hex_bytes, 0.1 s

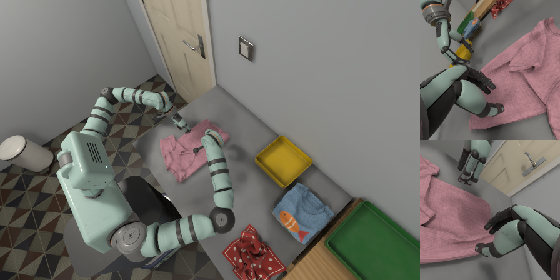R -92 875 461, 0 100 0, -13 0 99, 30, tips 13 18 105, 18 60 105, 4 60 105. L -239 893 547, 0 100 0, -84 0 55, 30, tips 12 -18 105, 18 -61 106, 3 -61 106. Base. Camera 983, -10 88 47, 99 11 0

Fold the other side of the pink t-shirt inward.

8667D87FF8008008009E78008008008018168017FF8158017987FE7F88008027BF9E1800800800800800800800800800800800800
